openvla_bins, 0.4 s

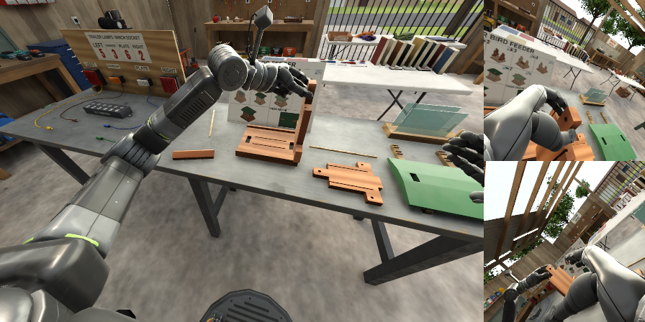R 360 6 259, -90 -37 25, 44 -76 47, 96, tips 15 -12 123, 21 106 124, 4 106 125, -13 107 122, -28 104 102. L 172 -185 438, 88 45 14, -24 68 -69, 31, tips 16 -24 124, 24 -70 125, 6 -70 125, -10 -43 56, -22 -42 51. Base. Head 16 40. Camera 481, -3 -71 -71

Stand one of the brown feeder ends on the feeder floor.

130 127 131 128 128 128 255 128 128 128 128 128 128 128 128 128 128 128 128 128 128 128 130 127 131 128 128 128 44 128 128 128 128 128 128 128 128 128 128 128 128 128 128 128 129 128 128 128 128
